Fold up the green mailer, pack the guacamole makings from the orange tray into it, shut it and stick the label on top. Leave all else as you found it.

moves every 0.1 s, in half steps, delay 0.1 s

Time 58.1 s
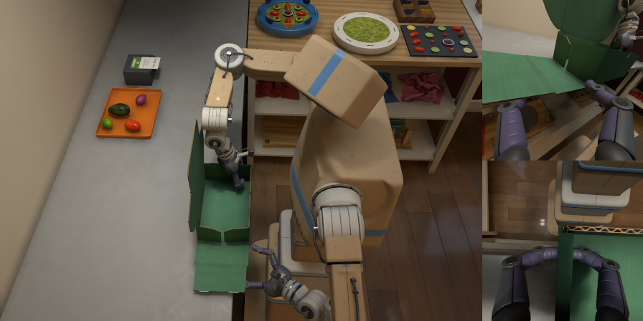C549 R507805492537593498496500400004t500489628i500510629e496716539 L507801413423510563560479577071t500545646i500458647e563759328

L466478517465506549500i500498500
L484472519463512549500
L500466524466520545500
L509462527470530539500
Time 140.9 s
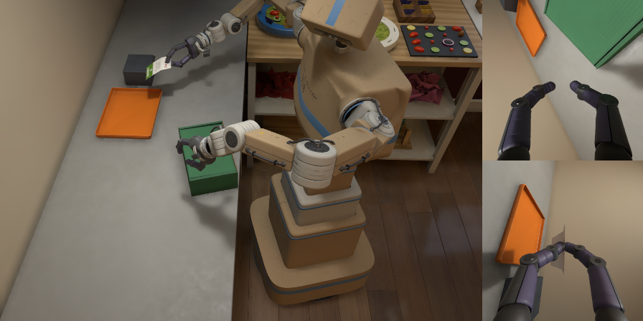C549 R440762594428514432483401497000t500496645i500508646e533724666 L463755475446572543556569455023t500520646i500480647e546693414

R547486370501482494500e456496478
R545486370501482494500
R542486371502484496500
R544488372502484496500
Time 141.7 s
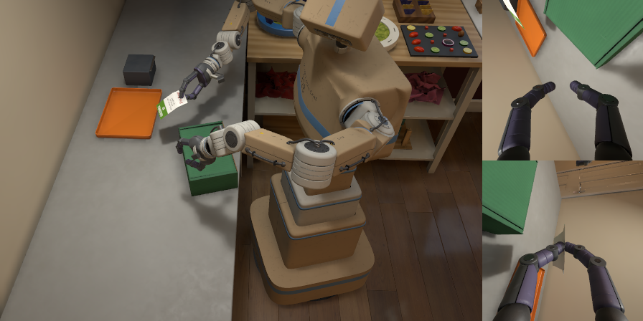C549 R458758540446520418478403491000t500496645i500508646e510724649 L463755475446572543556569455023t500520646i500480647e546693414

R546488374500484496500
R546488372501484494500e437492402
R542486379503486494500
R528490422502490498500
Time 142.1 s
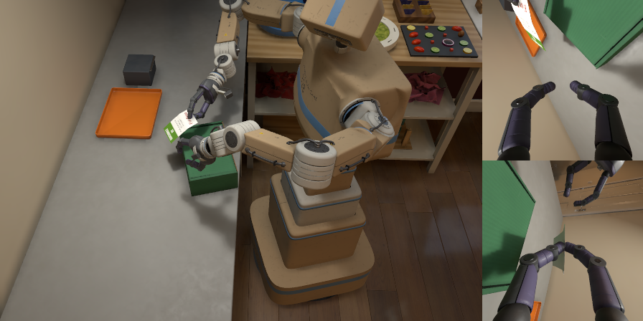C549 R467756514457522413475404488000t500496645i500508646e497722630 L463755475446572543557569455023t500520646i500480647e546693414

R513494467
hold
hold
hold
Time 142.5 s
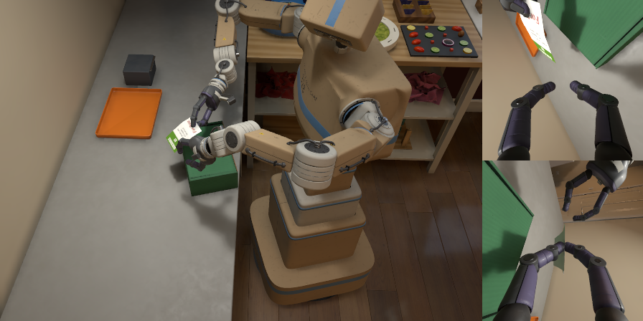C549 R468756510458523412476404487000t500496645i500508646e496722626 L463755475446572543556569455023t500520646i500480647e547693414

hold
R502498502
R501498506
hold
R502498502
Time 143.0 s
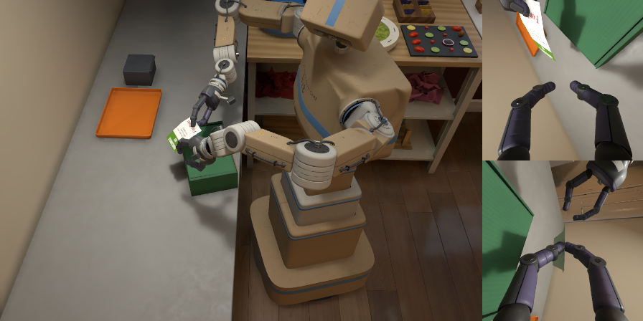C549 R468756510458523412476404487000t500496645i500508646e496722627 L463755475446572543556569455023t500520646i500480647e547693414

hold
hold
B499502498
B495509489
B488521474
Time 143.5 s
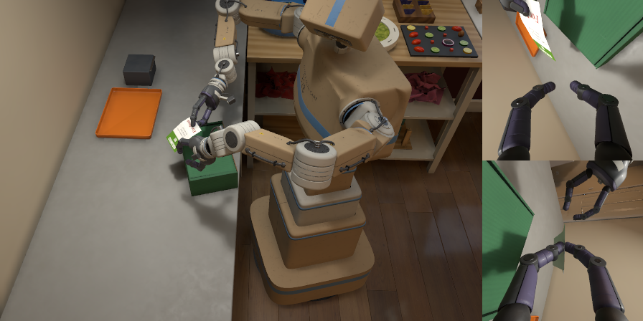C549 R468756511458523412476404487000t500496645i500508646e498722627 L463755475446572543556569455023t500520646i500480647e546693413

R506496497500500500500 B481533458
B476543447
B474546444
B475546445
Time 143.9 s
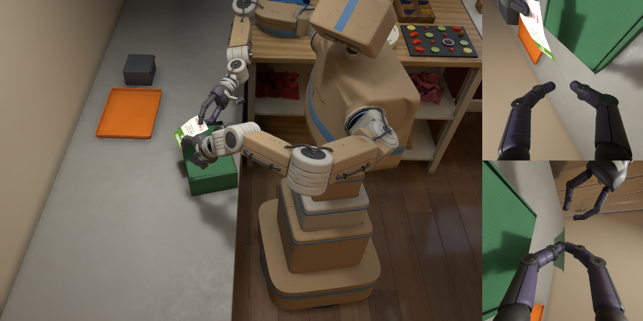C549 R477756513447522418474404490000t500496645i500508646e524722623 L467755478452572550550569448023t500520646i500480647e542693406

B479538454
B484528465
B491515481
hold
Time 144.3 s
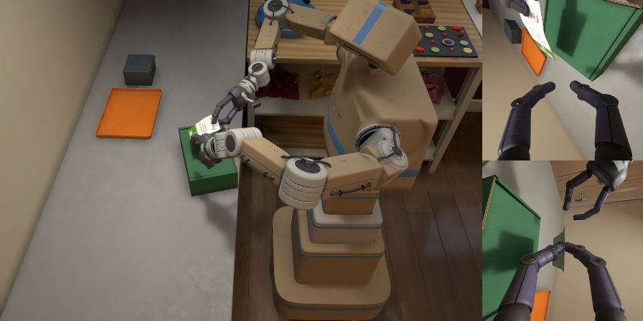C549 R486756513438523425473404493000t500496645i500508646e543722619 L472755480458572556544570443023t500520646i500480647e538693401

hold
hold
hold
hold
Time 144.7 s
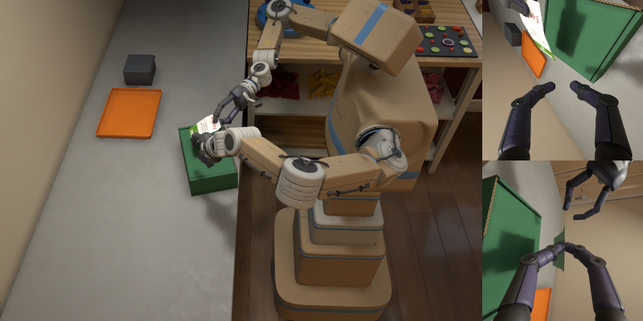C549 R486756514438523425473404494000t500496645i500508646e543722619 L472755481458572555543569442023t500520646i500480647e538693401

hold
hold
R502538502500500498500 L491520535
R504574502500498496500 L481542571
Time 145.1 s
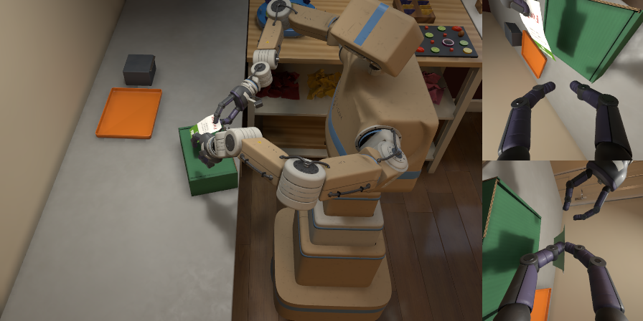C549 R486756513438522425473404494000t500496645i500508646e543724619 L472755481458572555543569443023t500520646i500480647e536693403

R502574504501500492500 L475554590
R502552502503500486500e493510487 L475552588500498500500
R502538498506500474500 L483542575
R504536498509500465500 L490534557
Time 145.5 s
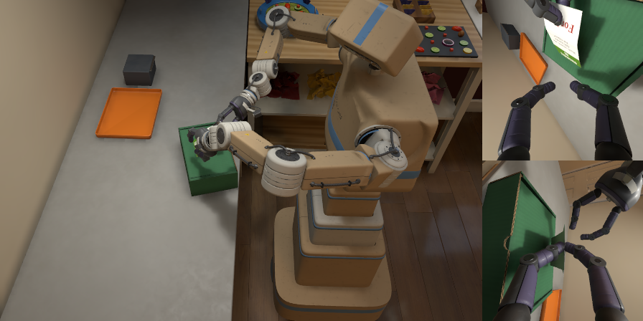C549 R486772514441531425462408491000t500496645i500508646e542728617 L466768500459573555544569442023t500520646i500480647e528700419

R506536499511500453500 L493530548
R508532501513500447500 L494530544e487522549
R506518503510500461500 L497530530
L501530514
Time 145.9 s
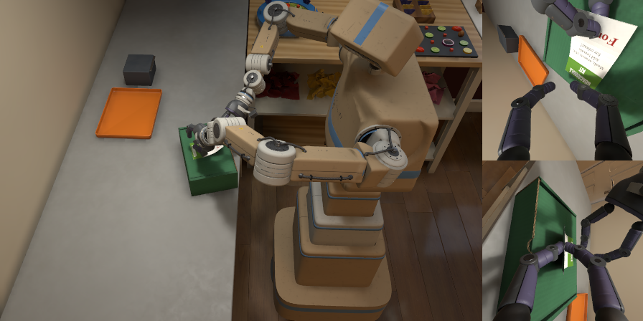C549 R487779514453551428437423486000t500496645i500508646e539721613 L464774509458572555544569443023t500520646i500480647e525704428

L504532504
R502496498502500500500t500511494i500483491 L504530502
R502494498t500504498i500494497 L504518500
R500492498t500499500i500501500 L504504500t500504502
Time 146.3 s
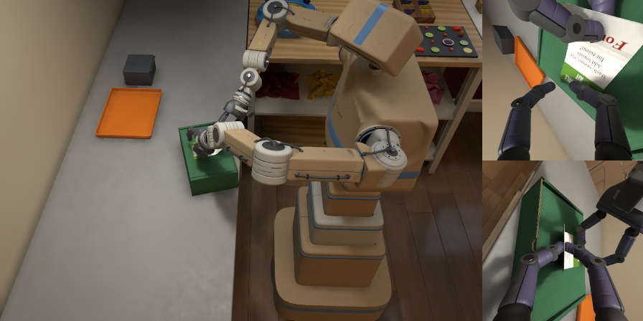C549 R488779514455554429435426485000t500496645i500508646e538720613 L465780510458572555544569443019t500516644i500480647e524708429

R498492500t500497500i500503500 L504486500t500507503
R496492500t500495500i500505500 L510470503t500508503
R496492498t500483500i500513500 L537474508t500507502
R498492498t500482500i500509501 L559492512t500501500e503488492
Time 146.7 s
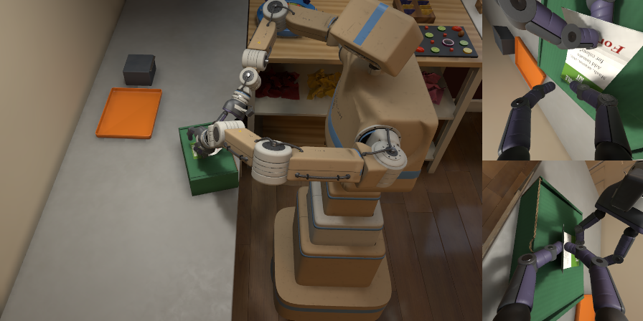C549 R486778514455554429435426485008t500489646i500514646e538719612 L468776511458572555544569443026t500523647i500480647e525706427

R500492498t500484500 L547520509t500498499e498508500
R498492498t500490499i500502500 L524538504e495522506
R498492498t500495500 L508532501
R498492500t500502500 L504518500
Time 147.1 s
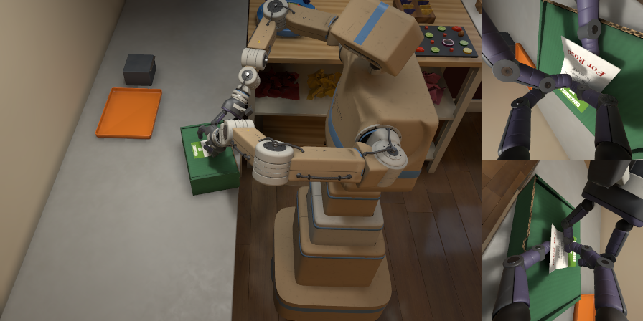C549 R486777514455554429435426485030t500473645i500519647e538718612 L474780512458572555544570443016t500513643i500480647e525707427

R504490502t500506501 Lt500510504
R509486507t500507500 Lt500513505
R513482509t500504500 Lt500515506
R513482511t500502500 Lt500517506
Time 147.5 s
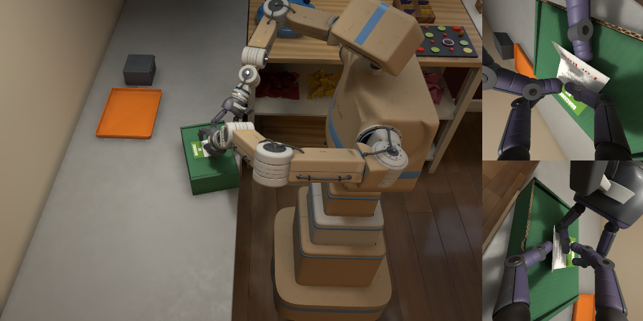C549 R487775514455554429435426485025t500478646i500520646e539717613 L474781512458572555544569443014t500511642i500480647e525707427

R515484509 Lt500519506
R515484509e505484511 Lt500520506
R513484509 Lt500522506
R513484509 Lt500523506
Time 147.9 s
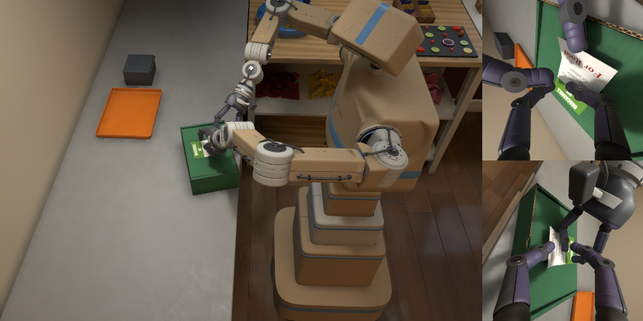C549 R490772517455554429435426485024t500479646i500520646e541714616 L474780512458572555544570443016t500513643i500480647e525707427

Lt500524506
Lt500525506
Lt500526506
Lt500527506
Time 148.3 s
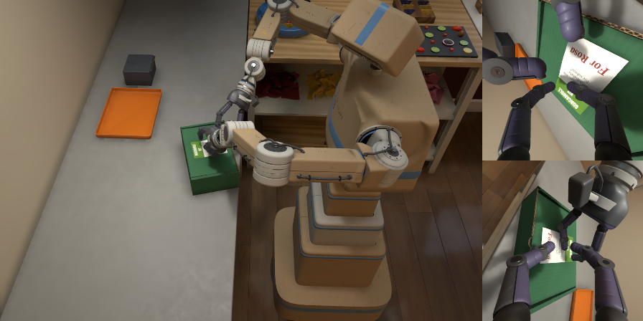C549 R491771517455554429435426485024t500479646i500520646e541714617 L473780512458572555544570443018t500515644i500480647e525707427

Lt500528506
Lt500528505
L504520498t500529505
R502496498
Lt500529504
hold
Lt500530504
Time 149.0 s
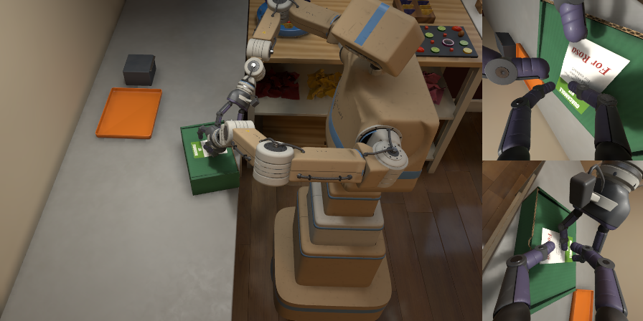C549 R491771517455554429435426485024t500479646i500520646e541714616 L473779512458571556544570443021t500518645i500480647e525707427

hold
R494486522t500487500i500513500 L506508499498502500500
R482464559t500477500i500523500 L508484499498504500500
R472452586 L530476503
R471458594e546480549 L565488510t500521502e504480496
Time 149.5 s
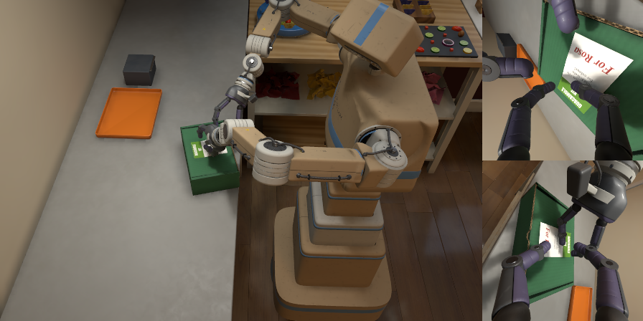C549 R487765528455554429435426485061t500460646i500538647e547711623 L475776513458572556543570442035t500532648i500480647e525704426

R471462596e542480540 L571510513t500512501
R469460597 L546528506t500505501
R467458597 L520534502t500502501
R467458593 L508528501t500504501
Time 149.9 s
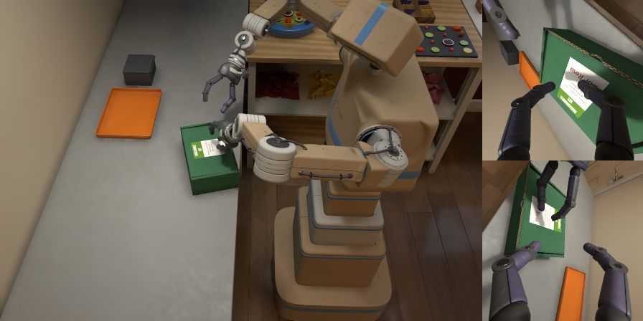C549 R481758545455554429435426485069t500457646i500542646e556708632 L484778514457572555542570442031t500528647i500480647e526704426

R475466576 L507498493t500523500i500485500
R488482537 L510454475t500532499i500482500
L515430445t500532498i500484500
L518430415t500514498e534456419
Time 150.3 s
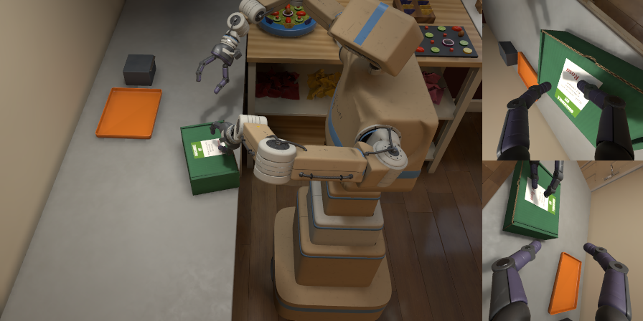C549 R477754558455554429435426485069t500457646i500543646e559707634 L486771509458572555543569442070t500552646i500465647e528699420

L518440399t500491501e543462408
L516446395t500484501
L514448395
L514448395t500493500
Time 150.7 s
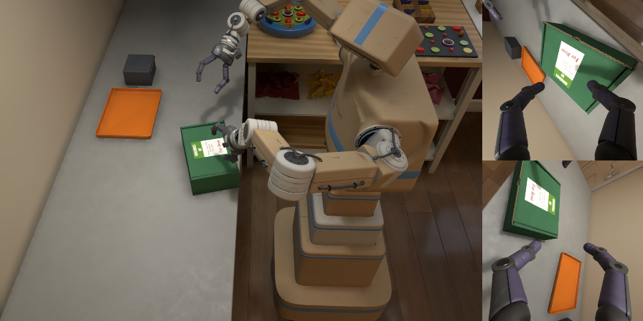C549 R477753558455554429435426485069t500457646i500543646e559707634 L489761491458572556543570442064t500543646i500462647e538693400

L514458417
R502496498 L508478457t500499500
hold
hold
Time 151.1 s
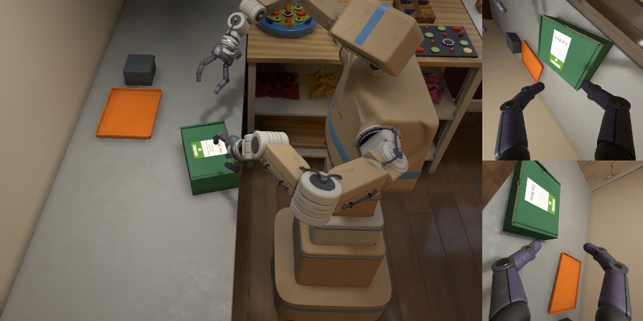C549 R477753557455554429435426485069t500457646i500543646e559707634 L490755478459572556543570442060t500539646i500462647e545693391

hold
hold
hold
hold
R504498498
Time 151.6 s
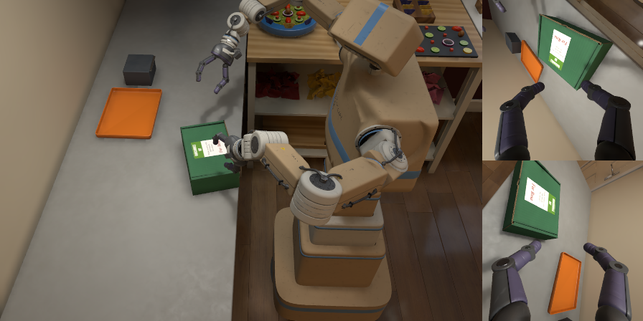C549 R477753558455554429435426485069t500457646i500543646e559707634 L490755478459572556543569442060t500539646i500462647e545693391

hold
hold
hold
hold
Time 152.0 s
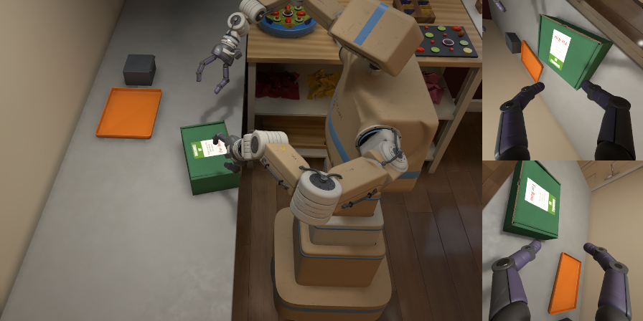C549 R477753557455554429435426485069t500457646i500543646e559707634 L490755478459572556543569442060t500539646i500462647e545693391

hold
hold
hold
hold
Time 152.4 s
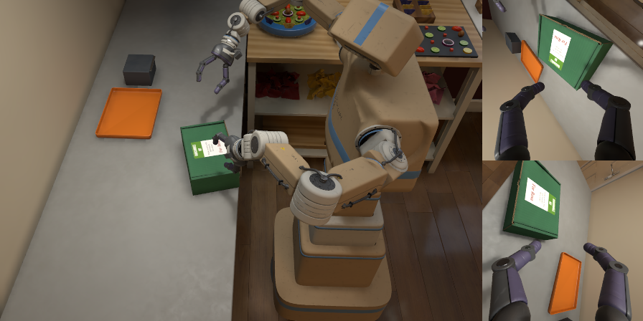C549 R477753557455554429435426485069t500457646i500543646e559707634 L490755478459572556543569442060t500539646i500462647e545693391

hold
hold
hold
hold
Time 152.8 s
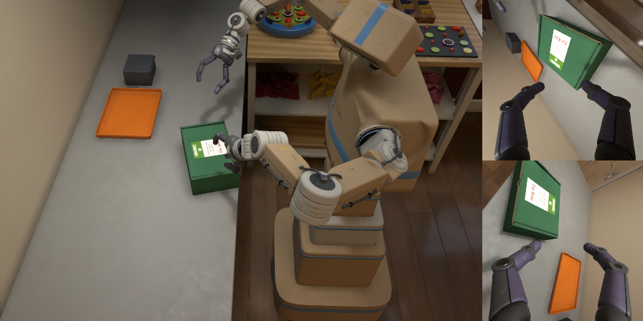C549 R477753557455554429435426485069t500457646i500543646e559707634 L490755478459572556543569442060t500539646i500462647e545693391

done
